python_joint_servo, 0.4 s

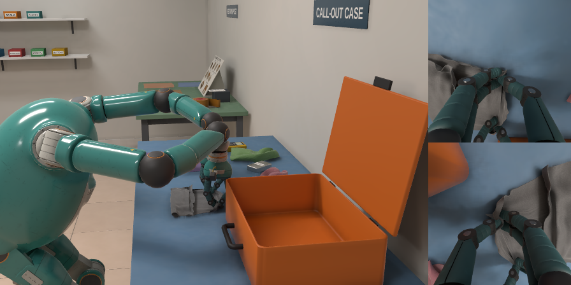R joints 100 62 -58 95 -93 97 73, 556 -192 818, 0 0 -100, -95 31 0, 0, tips 0 -5 146, 12 6 147, -12 7 147. L joints 127 28 -87 69 -78 82 68, 558 -58 818, 0 0 -100, 100 1 0, 0, tips 0 4 146, 12 -5 147, -12 -5 147. Torso joints 342. Base. Camera 346 -1591 1419, 13 95 -27, 99 -14 -1
right.servo_j([1.752, 1.082, -1.020, 1.654, -1.620, 1.686, 1.271])
right.gripper.move(0.000)
right.move_thumb(0.000, -0.005, 0.146)
right.move_index(0.012, 0.006, 0.147)
right.move_middle(-0.012, 0.007, 0.147)
left.servo_j([2.213, 0.483, -1.526, 1.199, -1.369, 1.438, 1.179])
left.gripper.move(0.000)
left.move_thumb(0.000, 0.004, 0.146)
left.move_index(0.012, -0.005, 0.147)
left.move_middle(-0.012, -0.005, 0.147)
torso.move(0.342)
base.move(0.000, 0.000, 0.000)

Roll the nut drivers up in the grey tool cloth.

right.servo_j([1.767, 1.106, -0.994, 1.666, -1.582, 1.704, 1.243])
right.move_thumb(0.000, 0.019, 0.132)
right.move_index(0.012, -0.012, 0.138)
right.move_middle(-0.012, -0.012, 0.138)
left.servo_j([2.235, 0.501, -1.512, 1.221, -1.354, 1.462, 1.189])
left.move_thumb(0.000, -0.019, 0.133)
left.move_index(0.012, 0.013, 0.138)
left.move_middle(-0.012, 0.013, 0.137)
